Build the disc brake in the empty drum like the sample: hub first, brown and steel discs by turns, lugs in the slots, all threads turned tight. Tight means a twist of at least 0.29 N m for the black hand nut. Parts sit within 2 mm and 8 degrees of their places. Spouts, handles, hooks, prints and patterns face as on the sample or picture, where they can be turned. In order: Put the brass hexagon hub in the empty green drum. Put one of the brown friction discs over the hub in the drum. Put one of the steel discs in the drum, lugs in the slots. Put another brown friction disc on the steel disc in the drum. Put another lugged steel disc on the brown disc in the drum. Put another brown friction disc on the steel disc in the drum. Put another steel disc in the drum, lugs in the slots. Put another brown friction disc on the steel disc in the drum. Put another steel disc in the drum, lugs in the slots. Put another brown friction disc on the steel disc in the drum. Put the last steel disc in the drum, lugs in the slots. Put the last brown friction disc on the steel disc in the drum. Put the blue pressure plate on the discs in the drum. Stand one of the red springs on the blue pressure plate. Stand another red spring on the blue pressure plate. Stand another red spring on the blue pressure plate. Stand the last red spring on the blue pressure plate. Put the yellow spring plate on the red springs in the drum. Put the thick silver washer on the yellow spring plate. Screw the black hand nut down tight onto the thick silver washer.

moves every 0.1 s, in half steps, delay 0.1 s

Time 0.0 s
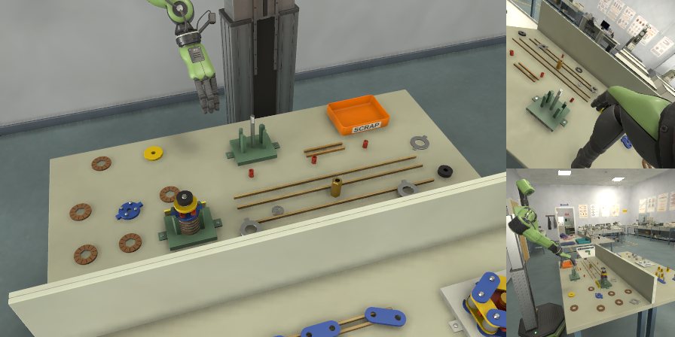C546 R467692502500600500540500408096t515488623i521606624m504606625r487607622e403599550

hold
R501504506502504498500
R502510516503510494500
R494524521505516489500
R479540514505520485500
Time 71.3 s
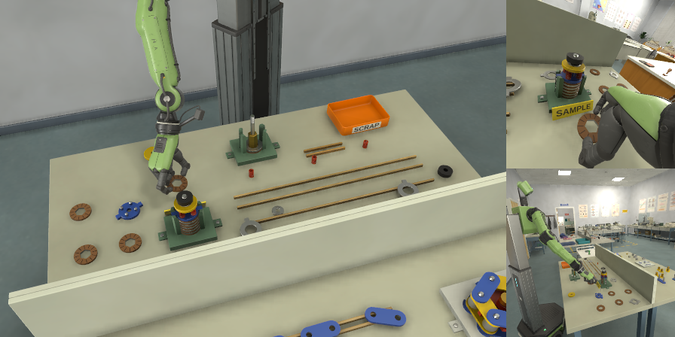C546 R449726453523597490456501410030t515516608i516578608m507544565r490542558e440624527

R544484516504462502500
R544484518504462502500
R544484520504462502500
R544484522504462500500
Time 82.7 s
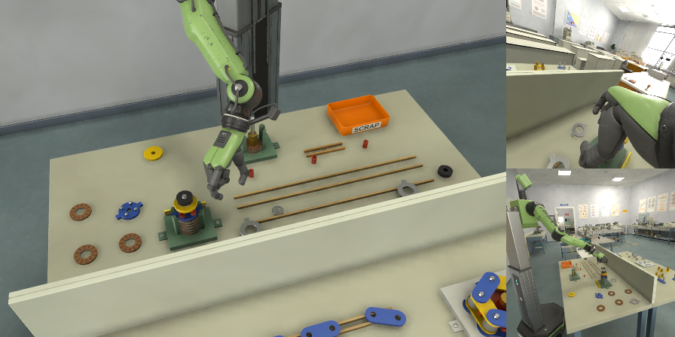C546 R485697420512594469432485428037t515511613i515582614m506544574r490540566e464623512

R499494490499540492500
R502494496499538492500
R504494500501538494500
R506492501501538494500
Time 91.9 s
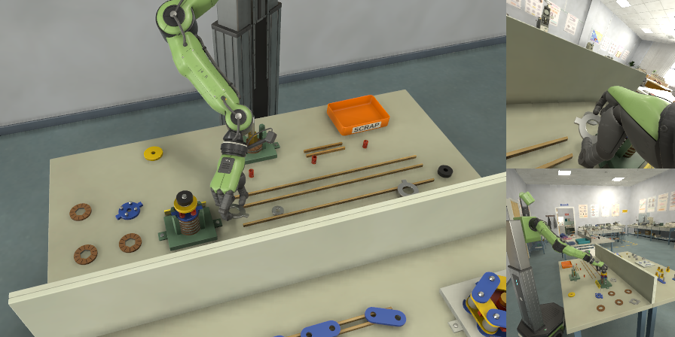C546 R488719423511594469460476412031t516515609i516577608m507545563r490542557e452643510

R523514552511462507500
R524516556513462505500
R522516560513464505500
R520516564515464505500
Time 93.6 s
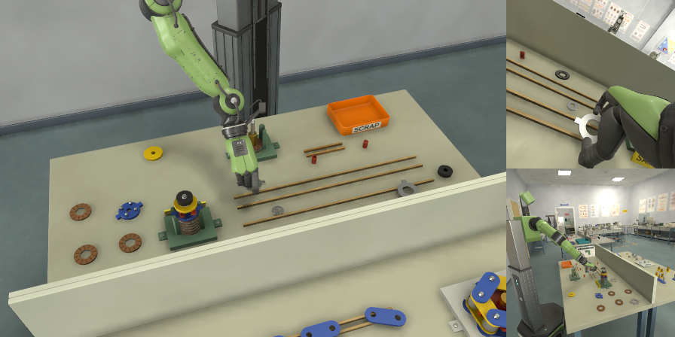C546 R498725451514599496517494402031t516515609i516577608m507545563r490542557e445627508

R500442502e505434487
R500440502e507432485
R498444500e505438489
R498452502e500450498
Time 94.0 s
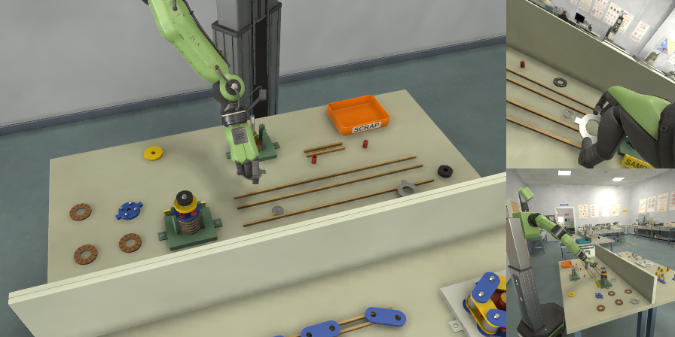C546 R498714451513599497517495402031t516515609i516577608m507545563r490542557e446615506

R498452502e500454500
R500450502e500452500
R500450502e500452500
R500452502e500454500
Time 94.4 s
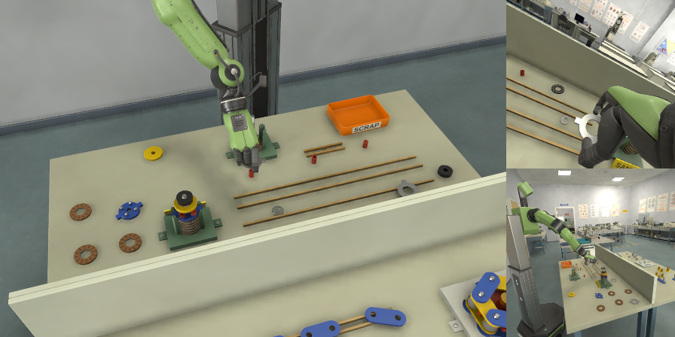C546 R498704450513599497516495401031t516515609i516577608m507545563r490542557e446605506

R500452502e500452498
R498454500e498458504
R498464500e495474515
R500480502e495490513
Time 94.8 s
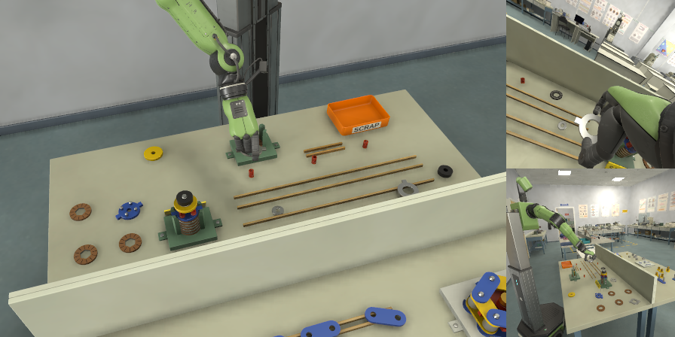C546 R498694451513599497517495402031t516515609i516577608m507545563r490542557e445595507

R500492502t499504499r500501500e499498506
Re500498500
hold
hold
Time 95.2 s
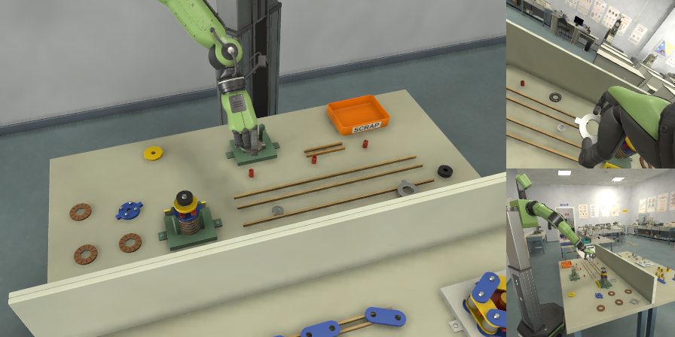C546 R497692451514599496517494402031t515515609i516577608m507545563r490543557e445594509

hold
B500500496
B500500486
B500500474
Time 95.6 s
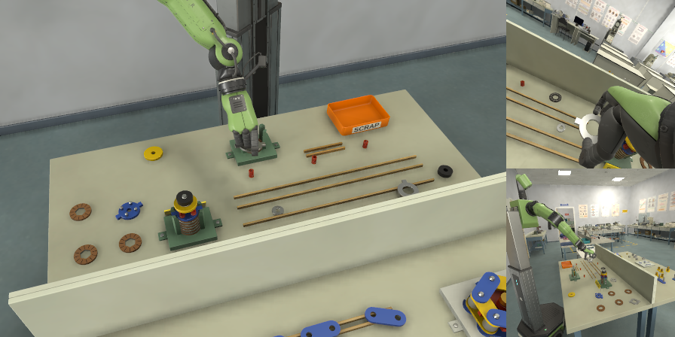C546 R497692451514599496516494402031t515515609i516577608m507545563r490543557e445594509

R498500500 B500500471
B500500481
hold
hold
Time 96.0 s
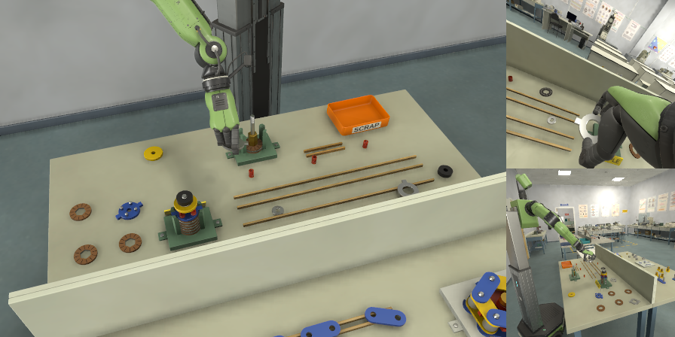C546 R486692452513599495510494401031t515515609i516577608m507545563r490543557e438594514

R506498499
hold
hold
hold
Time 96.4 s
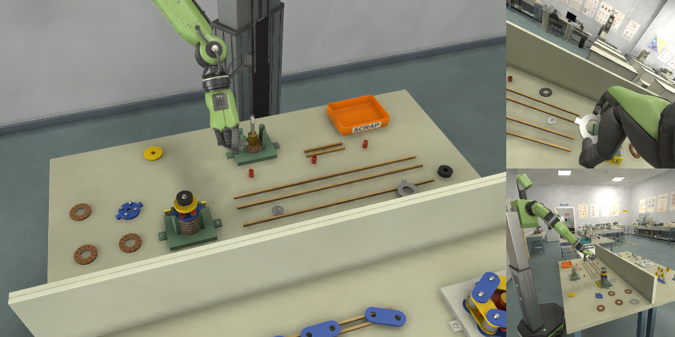C546 R487692452513599495510494401031t515515609i516577608m507545563r490543557e438594514

R501504514504492500500
R505512530506484499500
R507520548510476501500
R506524562510470499500
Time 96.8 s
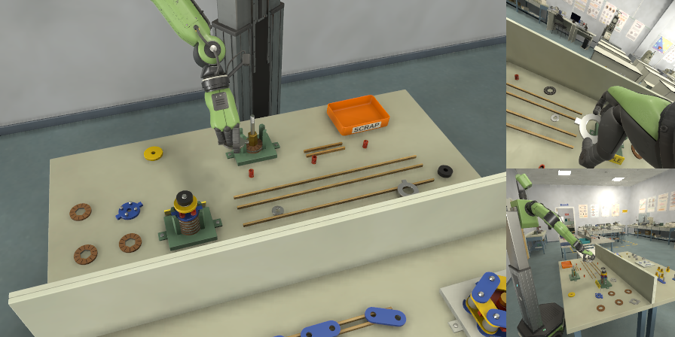C546 R488693455514599498515496401031t515515609i516577608m507545563r490543557e438594514

R507524572512466497500
R505522576512464497500
R506518578512462495500
R506516578509462493500
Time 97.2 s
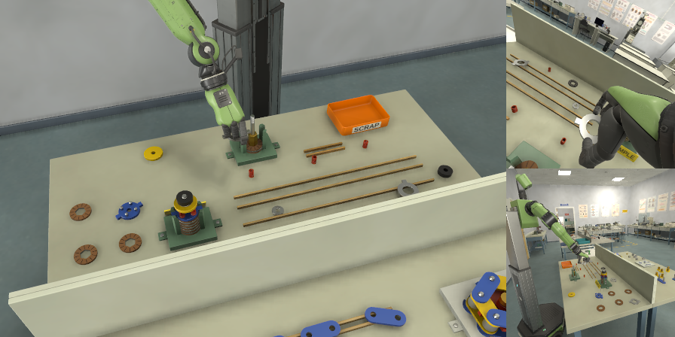C546 R489698469514599509537503407031t515515609i516577608m507545563r490543557e436594517

R503512576509466491500
R503506568507470491500
R501502552505476493500
R502500536504484496500
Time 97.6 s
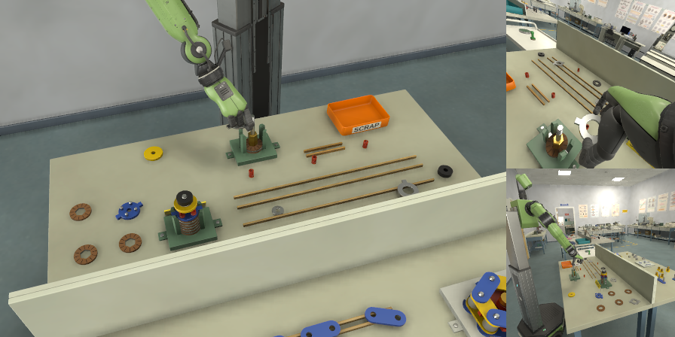C546 R490700485516597518559505419031t515515609i516577608m507545563r490543557e433594521

R502500518502492498500
R501500506
Rt501505499i500497500
hold
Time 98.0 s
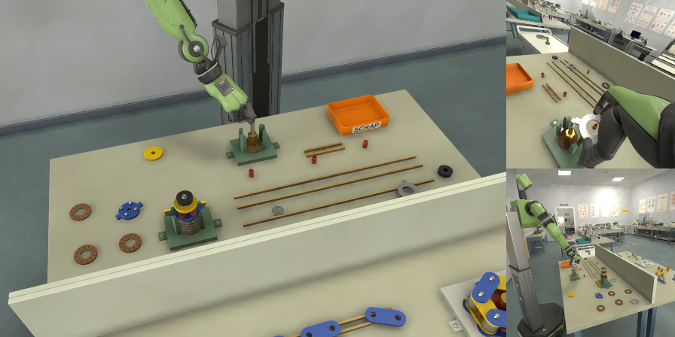C546 R490701489517596521565505424031t515515609i516577608m507545563r490543557e433594522

hold
hold
hold
R515502509500512500500
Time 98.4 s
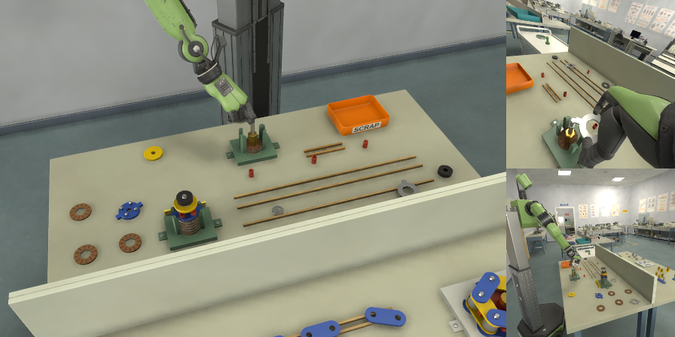C546 R490701489517596521565505424031t516516609i516578609m507545563r490543557e433594522

R530506517500522500500
R541510524498530500500
R541512524498534500500
R528520517500536500500
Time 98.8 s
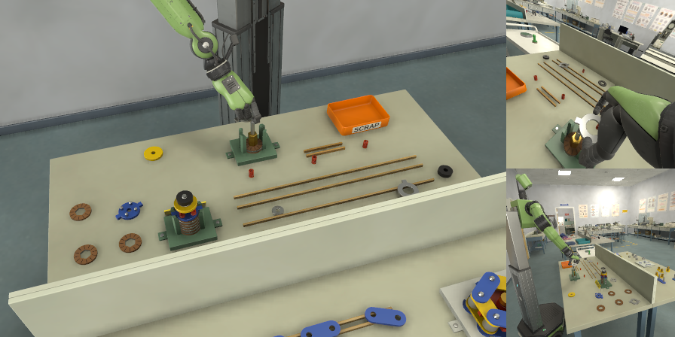C546 R496702493520596518552505415031t516516609i516578609m507545563r490543557e432599528

R513528507500534502500
R504536500502534502500
R502538498504532500500
R500542500502522500500
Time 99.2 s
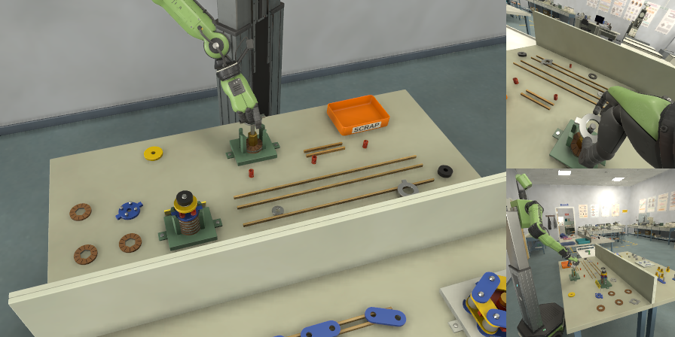C546 R499708494523596513529506405031t516516609i516578609m507545563r490543557e433611539

R500544500498512500500
R502536502
R502524500
R500516500
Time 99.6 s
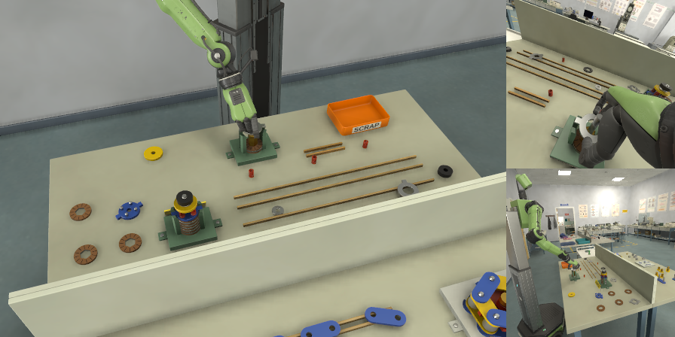C546 R499716494524596511522506403031t516516609i516578609m507545563r490543557e437620547

R500514500498500500500
R500514500
R500512500
R500508500
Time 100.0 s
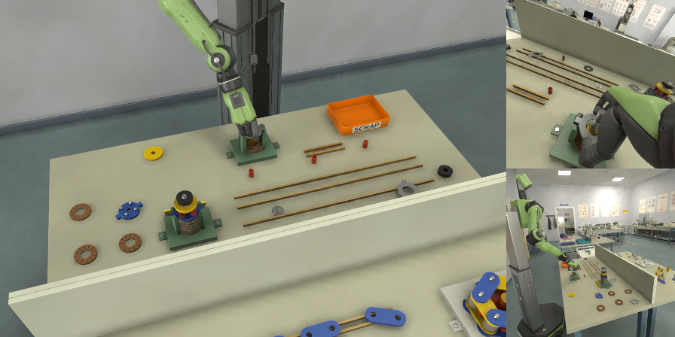C546 R499719494524597510522505403031t516515609i516578609m507545563r490543557e439623549

Rt500504499
hold
hold
R502496498t500502499i500498499
R502494498t500500501i500499500
